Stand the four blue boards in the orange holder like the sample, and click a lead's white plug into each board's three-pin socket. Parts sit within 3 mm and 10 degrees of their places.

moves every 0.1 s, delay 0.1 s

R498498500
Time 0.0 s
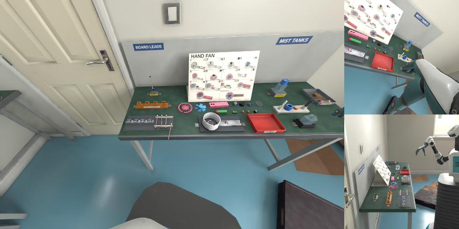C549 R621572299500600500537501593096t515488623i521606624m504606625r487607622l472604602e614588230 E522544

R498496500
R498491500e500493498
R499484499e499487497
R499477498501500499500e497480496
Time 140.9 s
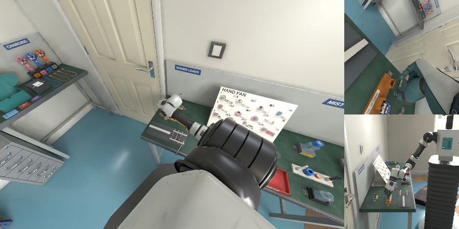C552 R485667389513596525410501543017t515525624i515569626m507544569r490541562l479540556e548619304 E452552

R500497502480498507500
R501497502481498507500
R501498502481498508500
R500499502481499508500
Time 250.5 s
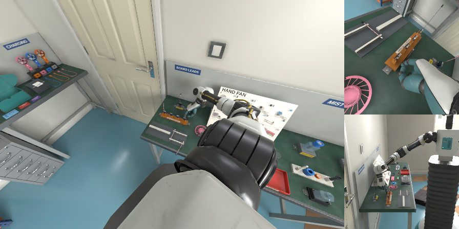C552 R539678379520595474406526521000t533578594i528610621m505540564r490537558l478537555e570593319 E452552

R503498498500505500500
R503498498500508500500
R504498497500510500500
R504498497500511500500
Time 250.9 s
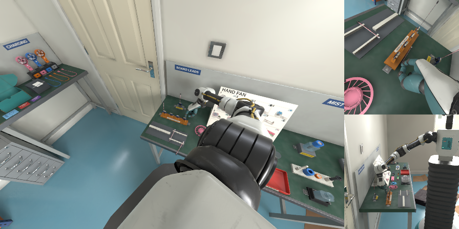C552 R541678379517595472408526531000t533578595i528610621m505540564r490537558l478537555e574589318 E452552

R504498497500509500500
R502498498500506500500
hold
hold
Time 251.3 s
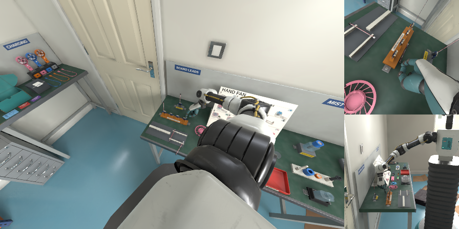C552 R542678378514595471411525539000t533578595i528610621m505540564r490537558l478537555e576587318 E452552

hold
hold
R495495500
R490493501
R483492503
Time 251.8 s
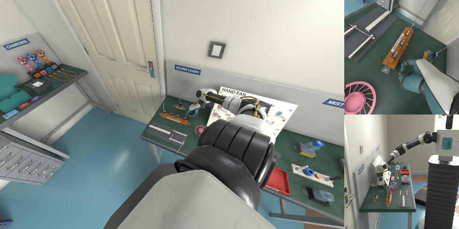C552 R541677378514595471411525539000t533578595i528610621m505540564r490537558l478537555e576587317 E452552

R477494505500501500500
R469495508500502500500
R464497509500503500500
R461498510500504500500
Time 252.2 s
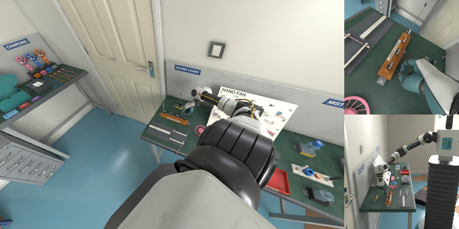C552 R531675381514595470412525540000t533578595i528610621m505540564r490537558l478537555e572591318 E452552

R462499510
R466499508500503500500
R473500506
R483502502
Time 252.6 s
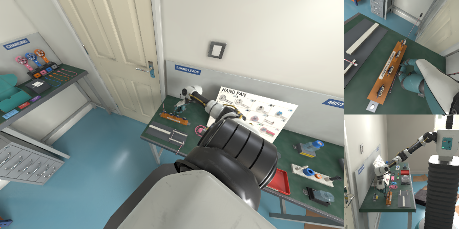C552 R517676385512594469414526544000t533578595i528610621m505540564r490537558l478537555e560601319 E452552

R491504499
R498504498
R500502498
R500500499
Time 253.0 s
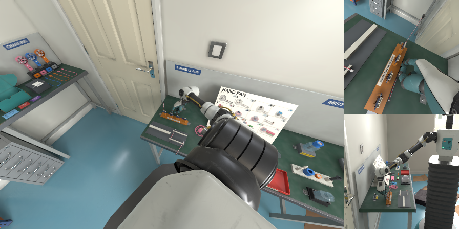C552 R514678386512594469414526544000t533578595i528610621m505540564r490537558l478537555e555605319 E452552

hold
hold
hold
R501498498
R502498497
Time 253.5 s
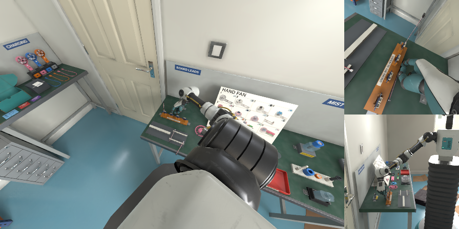C552 R514678386512594470414525544000t533578595i528610621m505540564r490537558l478537555e555605319 E452552

R503498497
R504499497
R504499497i501499500
R505498497
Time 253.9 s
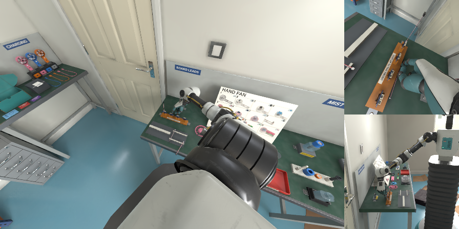C552 R515678385512594470414525545000t533578595i528610621m505540564r490537558l478537555e557604318 E452552

R505498497i501499501
R506498496500499500500
R506498496
R506498497i500499500
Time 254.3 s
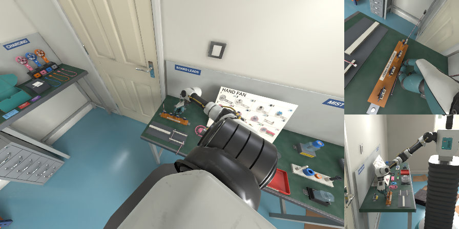C552 R518678384512594470414525544000t533578595i529610621m505540564r490537558l478537555e559603318 E452552

R504499497i500500499
hold
hold
Ri500499501
Ri500498501
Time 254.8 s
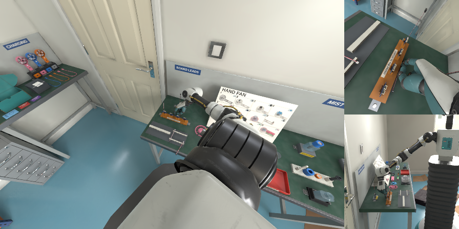C552 R519678384512594470414525544000t533578595i529610621m505540564r490537558l478537555e561602318 E452552

Ri500499501
hold
R499497499
R497494500
R495494501i500501500
R491495503
